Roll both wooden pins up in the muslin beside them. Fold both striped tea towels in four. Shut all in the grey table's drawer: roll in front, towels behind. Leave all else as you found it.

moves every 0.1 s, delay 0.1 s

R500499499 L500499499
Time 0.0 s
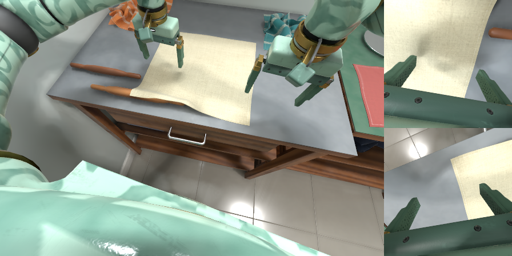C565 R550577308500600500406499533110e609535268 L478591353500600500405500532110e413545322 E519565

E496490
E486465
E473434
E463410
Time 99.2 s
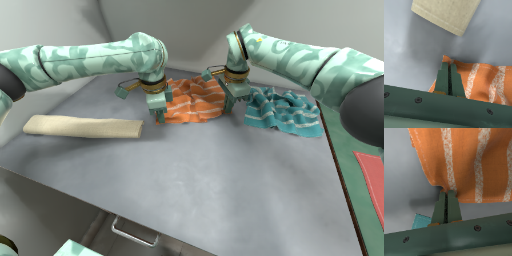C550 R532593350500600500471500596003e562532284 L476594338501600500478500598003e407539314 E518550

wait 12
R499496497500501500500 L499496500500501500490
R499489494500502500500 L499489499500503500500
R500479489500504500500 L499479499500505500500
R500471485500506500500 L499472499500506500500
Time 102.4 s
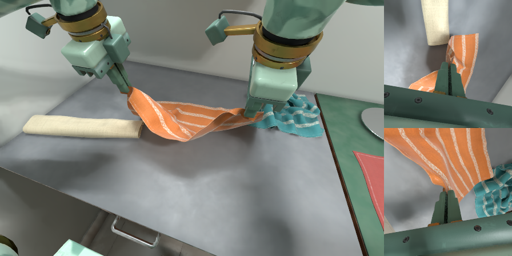C550 R530553306506598519527480594002e593501266 L462554327507598519528480594003e391523302 E518550

R500497495500502500500 L498497498
hold
hold
hold
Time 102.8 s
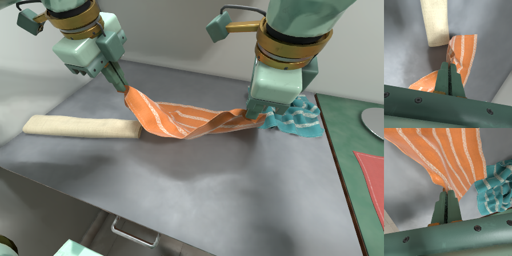C550 R530552304506598520530479593002e593500264 L461553327507598520530479593003e390522301 E518550

hold
R500498499 L500498499
R500494498e499496499 L500494499e500495499
R499488498e498489496 L500488498501500500500e500489497
R499482498501500500500e496482493 L500482497e500483495
R499479498e496477491 L500478498e500479494
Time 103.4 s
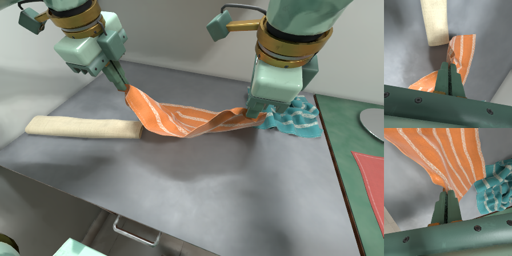C550 R530552305506598520530479593002e593500265 L461553328507598520530479593003e391523302 E518550

R500475499e495474489 L500475499e501475492
R500472499e495473489 L500472499e501474493
R500472499e495474490 L499472499e501474493
R500475499e495475491 L500475499e500475493
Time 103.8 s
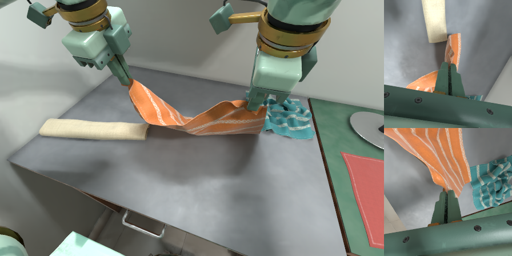C550 R531551309506598520530479593002e593498265 L463552332507598520530479593003e393521304 E518550

R500476499e495475491 L500476499e500476493
R500476500e495475491 L500476499e501476494
R500478500501500500500e495477492 L500477500501500499500e500478494
R500480499e496480494 L500480500e500480495
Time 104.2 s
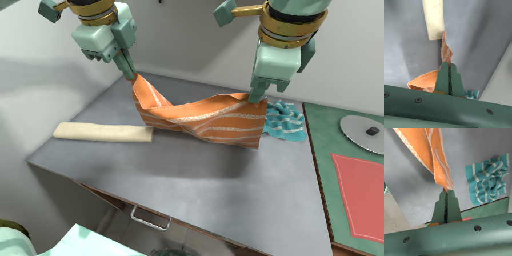C550 R533550314506598520530479593002e592498266 L464551337507598520530479593003e395521306 E518550

R500479499e496479494 L500479499e501479495
R500477500e495476493 L500477499e502476495
R500477499e495476493 L500476499e502475495
R500478499e495477494 L500477500e502476495
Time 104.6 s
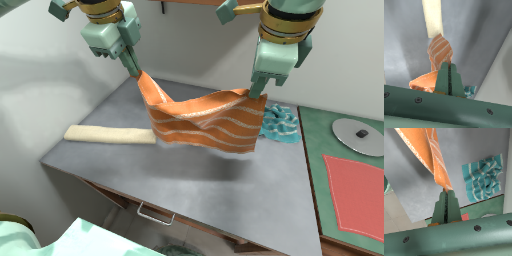C550 R534551319507598521530478593002e592498268 L466552341507598521530478593003e396521308 E518550

R500476500e495476493 L500476500500500500500e502475495
R500478500e495478494 L500479500e502477496
R500480500e496480495 L500480499e502479496
R500480500e496480495 L500480500e502479496
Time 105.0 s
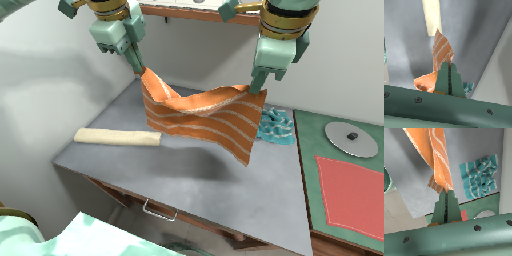C550 R536551323507598521530478593002e591498269 L467552346507598521530478593003e398520310 E518550

R500480500500500500500e496480495 L500480500500500500500e502479497
R501481499e496481496 L500481500e502480497
R501482500e496481496 L500481500e502480497
R500482500e496481496 L500482500e502481497
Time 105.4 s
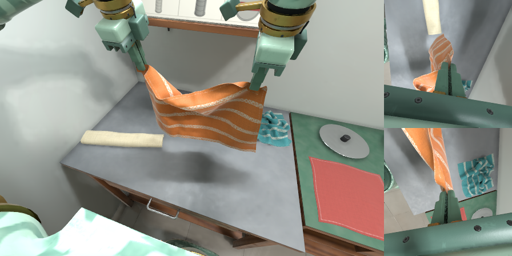C550 R537551326507598520530478593002e591498270 L468553349507598521530478593003e400520312 E518550

R500483500500500500500e496482497 L500483500e501482497
R500487500e497484498 L500487500e501484497
R500492500e498489499 L500492499500500500500e501489498
Re499495500 L500497500
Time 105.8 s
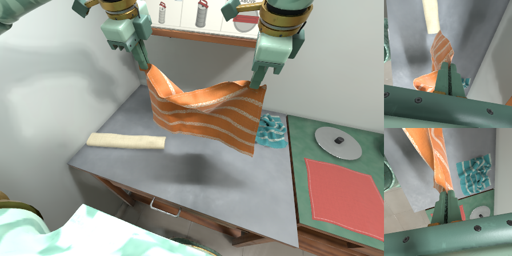C550 R538553330507598520530479593002e590499272 L469554352507598521530478593003e401521314 E518550

hold
R500499500
hold
R500498499500500500500
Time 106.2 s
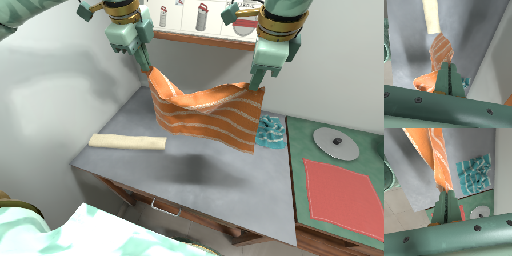C550 R538554330507598520530479593002e590499272 L469555353507598520530479593003e402522314 E518550

hold
L500499499
hold
hold
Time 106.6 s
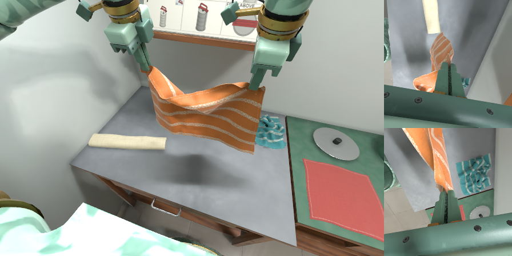C550 R538554330507598520530479593002e590499272 L469555353507598520530478593003e402522314 E518550

hold
hold
hold
hold
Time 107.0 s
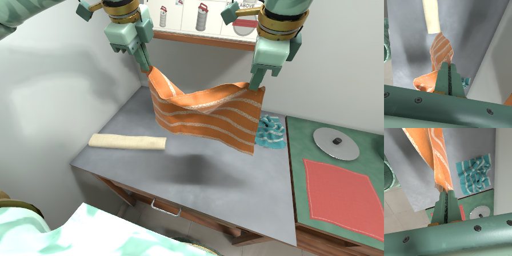C550 R538554330507598520530479593002e590499272 L469555353507598520530478593003e402522314 E518550

hold
hold
hold
hold
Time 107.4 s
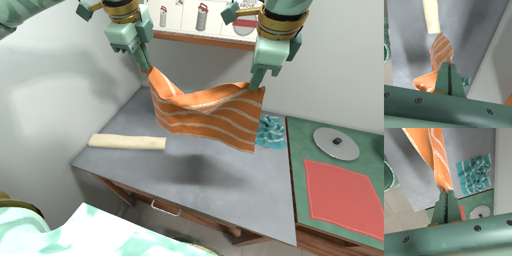C550 R538554330507598520530479593002e590499272 L469555353507598520530478593003e402522314 E518550

hold
hold
R498501498499500500500 L498500498499500500500
R496502496 L495502497
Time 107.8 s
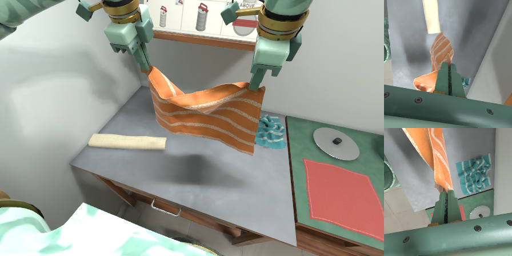C550 R538554330507598520530479593002e590499272 L469555353507598520530478593003e402522314 E518550

R493504493 L490504494499500500500
R490506490499500501500 L485507492499500501500
R487509487498500501500 L481509489498501501500
R485511485498500501500 L478511487497501501500
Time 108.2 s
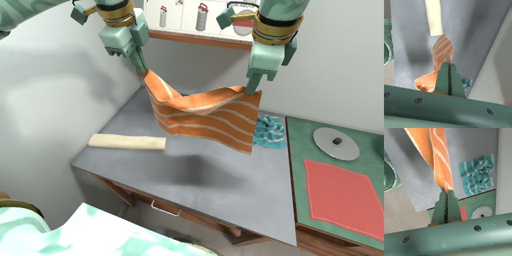C550 R536556328506598519530480593002e590500273 L466557351507598519530480593003e398523312 E518550

R483513482497500501500 L474512485497500501500
R481513481497500501500 L471514484497500501500
R478515479497501501500 L468515482497500501500
R477516478497501501500 L466516481496500501500
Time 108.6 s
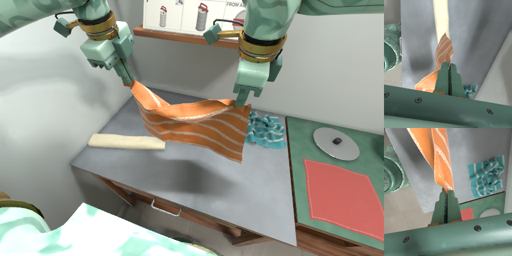C550 R529561321505599515530484594002e588502275 L455562345506599515531484594003e389527305 E518550

R476517477496500501500 L465517481496500502500
R476517477496500501500 L465517481496500502500
R476517476496500501500 L465518480496500501500
R476517477497500501500 L465517480496500501500
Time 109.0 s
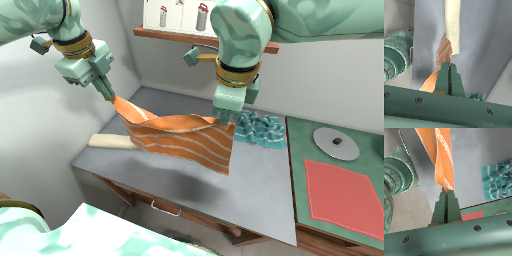C550 R519569312504599510531489595002e584505279 L441570337504599511531489594003e379532294 E518550

R476517477497500502500 L465517481496500502500
R477516478497500502500 L466516481496500502500
R479515479497500501500 L468516482497500501500
R480515480497500501500 L470515483497500501500
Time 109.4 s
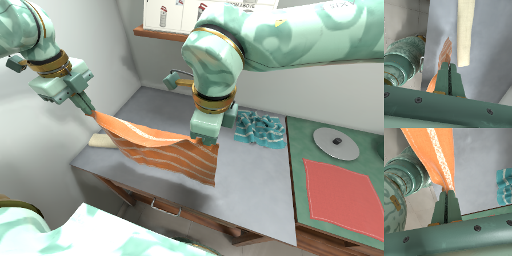C550 R509576302502600506531494595002e578509283 L426577329502600505531494595003e371536280 E518550

R481513481497500501500 L472513485497500501500
R484511484497500501500 L476511487497500501500
R487510487498500501500 L480510489498500501500
R489508489498500501500 L484508491
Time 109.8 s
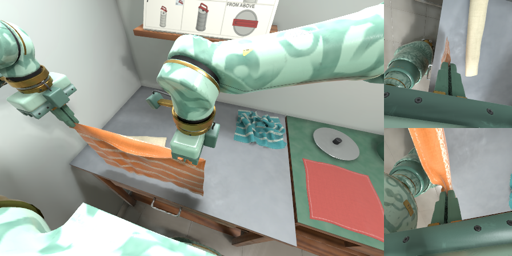C550 R501581295501600501531498595002e572513285 L414583323501600501531498595003e367538268 E518550

R493505492 L488505493499500501500
R496503494 L492503495
R499502497
L498500500
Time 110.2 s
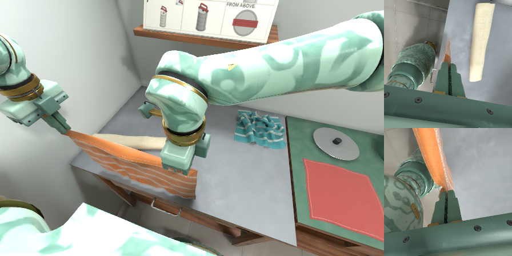C550 R497584291500600500531500595002e569516287 L409585320501600500531500595003e366539262 E518550

hold
hold
hold
hold
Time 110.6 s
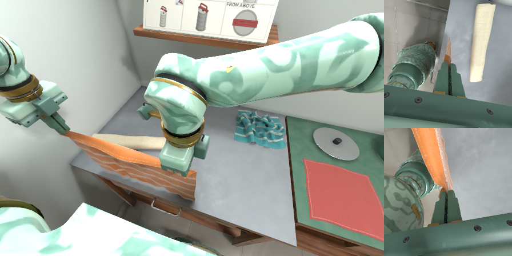C550 R497584291499600500531500595002e568516287 L409586320501600500531500595003e366539262 E518550

hold
hold
hold
hold
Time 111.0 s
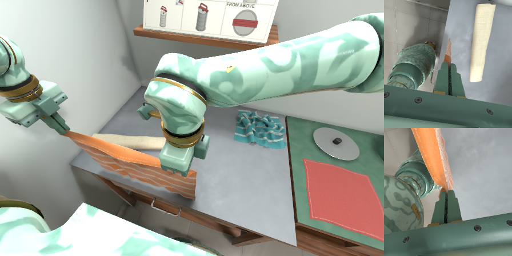C550 R497584291499600500531500595002e568516287 L409586320500600500531500595003e366539262 E518550

hold
hold
R502503501 L500503501
R502507503 L501507503
